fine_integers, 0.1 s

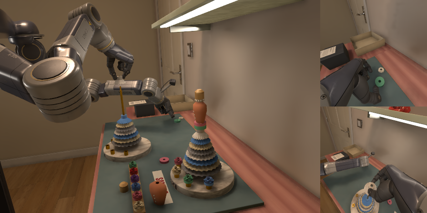R 424 10 1144, -14 40 -90, 94 34 1, 7, tips 16 32 124, 16 63 125, 6 45 63, -10 43 56, -22 42 51. L 674 262 884, 45 -8 -89, -17 -99 0, 26, tips 16 -18 106, 16 -75 108, 6 -43 74, -10 -40 67, -22 -39 60. Base. Camera 422 -805 1245, 16 95 -27, 98 -19 -7
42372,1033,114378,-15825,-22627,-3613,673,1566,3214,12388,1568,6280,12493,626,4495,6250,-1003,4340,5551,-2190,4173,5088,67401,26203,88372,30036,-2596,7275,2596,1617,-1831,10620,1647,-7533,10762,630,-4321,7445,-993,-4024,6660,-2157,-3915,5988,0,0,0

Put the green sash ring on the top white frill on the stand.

42377,1007,114048,-15828,-22628,-3610,0,1703,4215,12089,1710,5254,12186,625,4498,6244,-1016,4369,5527,-2135,4123,5135,67551,26173,88031,30037,-2598,7274,2576,1649,-1810,10641,1632,-7522,10747,659,-4321,7411,-974,-4034,6630,-2059,-3921,5993,-1,-3,0
